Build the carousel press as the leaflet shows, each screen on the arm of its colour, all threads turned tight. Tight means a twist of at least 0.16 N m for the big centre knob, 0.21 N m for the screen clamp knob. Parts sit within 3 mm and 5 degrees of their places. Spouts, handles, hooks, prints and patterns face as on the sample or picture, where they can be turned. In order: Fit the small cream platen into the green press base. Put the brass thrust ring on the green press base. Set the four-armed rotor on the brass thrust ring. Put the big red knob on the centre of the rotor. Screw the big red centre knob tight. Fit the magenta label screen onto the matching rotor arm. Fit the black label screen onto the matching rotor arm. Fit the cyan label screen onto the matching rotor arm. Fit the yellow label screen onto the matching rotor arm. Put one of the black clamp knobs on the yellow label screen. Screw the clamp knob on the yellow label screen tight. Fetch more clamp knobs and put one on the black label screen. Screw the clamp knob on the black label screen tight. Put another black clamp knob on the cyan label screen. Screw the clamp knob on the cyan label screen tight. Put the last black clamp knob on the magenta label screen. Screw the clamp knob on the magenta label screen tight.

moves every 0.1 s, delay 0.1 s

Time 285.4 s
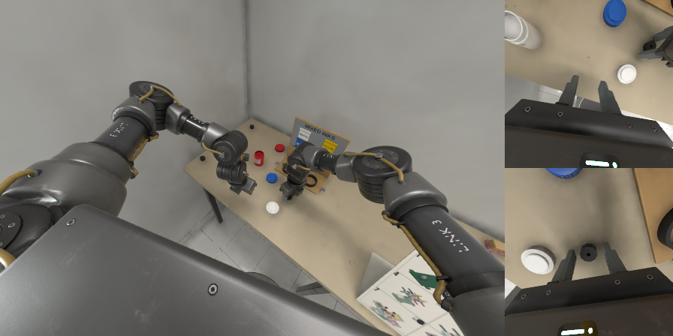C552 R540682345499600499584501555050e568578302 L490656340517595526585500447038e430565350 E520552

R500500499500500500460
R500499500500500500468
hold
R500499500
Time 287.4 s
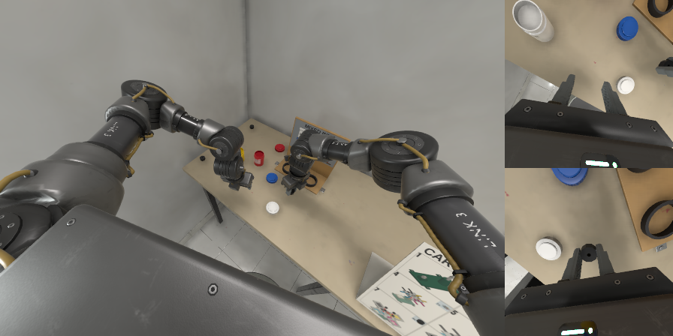C552 R540670345499600499584501555027e573568304 L485654346515595528597492477051e423564349 E520552

R500499499 L481492519496467492500e478492497
L481493519496466492500e481493496
L482493519497466492500e481493497
L482493520497466492500
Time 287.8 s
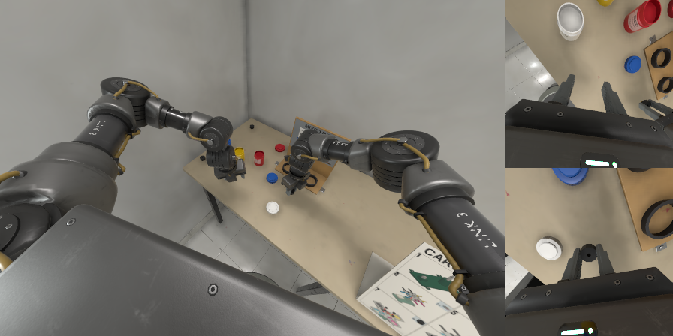C552 R540670345499600499584501555027e573568304 L477651354512595529595480524051e414561348 E520552

L482493520497466492500
L481494519498467492500
L482496518498468492500
L483498518498468491500
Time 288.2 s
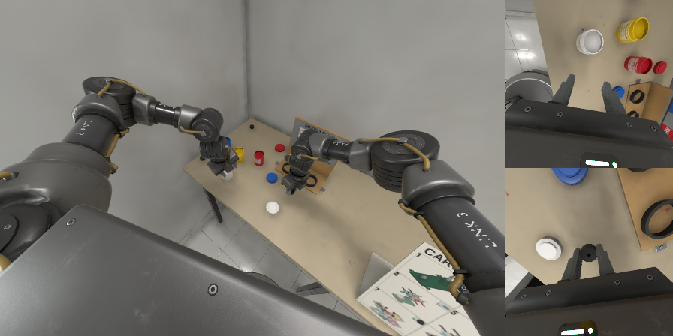C552 R540670345499600499584501555027e573568304 L470649362509595531570472565051e407560346 E520552

R500500500 L483499518498469491500
L483499518498469491500
L483499518499469491500e487499495
L482500518499468491500
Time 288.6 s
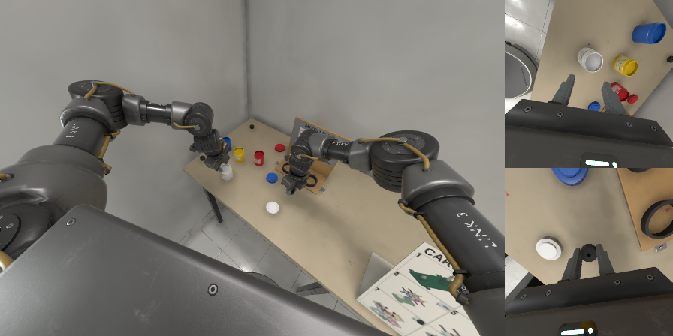C552 R540670345499600499584501555027e573568304 L464649368508595531537468587051e402561344 E520552

L483500518499469491500
L483500518499469491500
L483500518499470491500
L483500517499470491500
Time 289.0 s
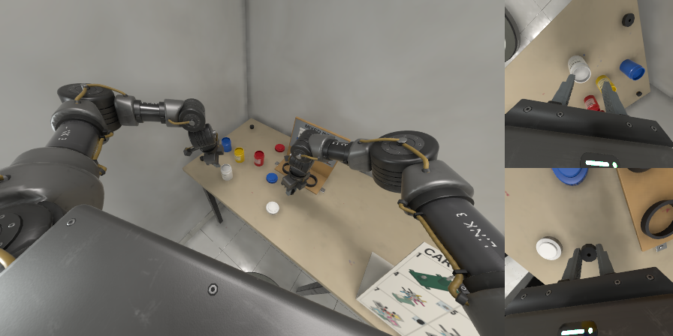C552 R540670345499600499584501555027e573568304 L456649377505594533486468594051e396562341 E520552

L483499518499469491500
L483500517499469491500e494500497
L483501518500469491500e493500497
L482502518500469491500
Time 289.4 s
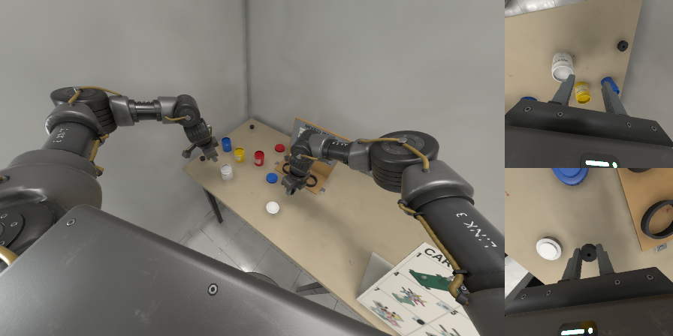C552 R540670345499600499584501555027e573568304 L449649384503594534443474578051e393563340 E520552

L482506518500468491500
L482510518500468492500
L482513518500468493500
L482515518500467494500
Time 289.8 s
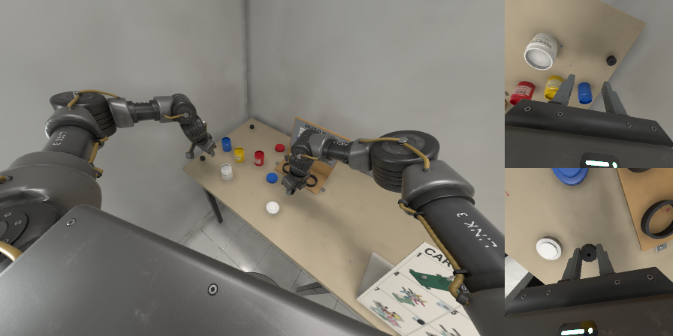C552 R540670345499600499584501555027e573568304 L441652392498594534412483545051e393566339 E520552

L482516518500467494500
L482516518501467494500e510510503
L481516518502467494500e510510503
L481516518503467494500e511511503
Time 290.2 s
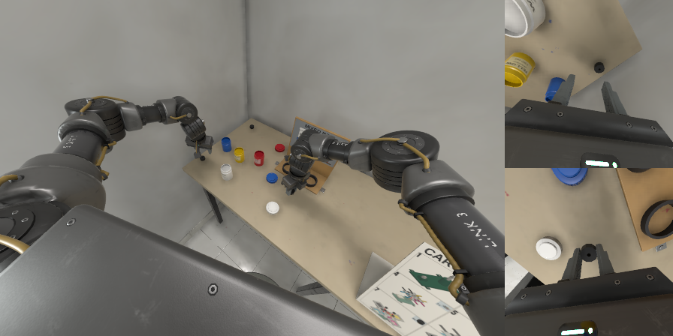C552 R540670345499600499584501555027e573568304 L434659399491594532400491499051e397571340 E520552

L482518517503468494500
L484518516503471495500
L487522512503477496500
L491523509503484498500
